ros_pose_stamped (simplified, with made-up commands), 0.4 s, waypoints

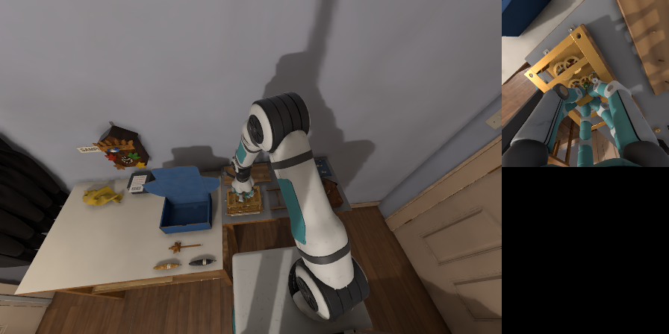R 507 160 988, 0 0 -100, 0 -100 0, 9, tips 0 -13 146, 18 -5 146, 6 11 145, -7 10 145, -20 -6 146. Base. Camera 18 181 1829, 62 -7 -78, -11 -99 0
pose: {position: {x: 0.5071, y: 0.1600, z: 0.9881}, orientation: {x: 1.000, y: 0.000, z: -0.002, w: 0.001}}
gripper: {position: 0.0093}
thumb: {thumb_x: 0.0000, thumb_y: -0.0132, thumb_z: 0.1462}
index: {index_x: 0.0175, index_y: -0.0053, index_z: 0.1455}
middle: {middle_x: 0.0063, middle_y: 0.0105, middle_z: 0.1454}
ring: {ring_x: -0.0069, ring_y: 0.0104, ring_z: 0.1449}
little: {little_x: -0.0201, little_y: -0.0062, little_z: 0.1457}
base: {forward: 0.0000, left: 0.0000, turn_left: 0.000}

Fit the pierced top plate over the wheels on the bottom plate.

pose: {position: {x: 0.5067, y: 0.1605, z: 0.9865}, orientation: {x: 1.000, y: -0.001, z: -0.002, w: -0.001}}
gripper: {position: 0.0059}
thumb: {thumb_x: 0.0000, thumb_y: 0.0084, thumb_z: 0.1317}
index: {index_x: -0.0094, index_y: 0.0011, index_z: 0.1275}
middle: {middle_x: -0.0021, middle_y: -0.0125, middle_z: 0.1294}
ring: {ring_x: 0.0012, ring_y: -0.0116, ring_z: 0.1289}
little: {little_x: 0.0078, little_y: 0.0009, little_z: 0.1277}
base: {forward: 0.0000, left: -0.0001, turn_left: 0.000}
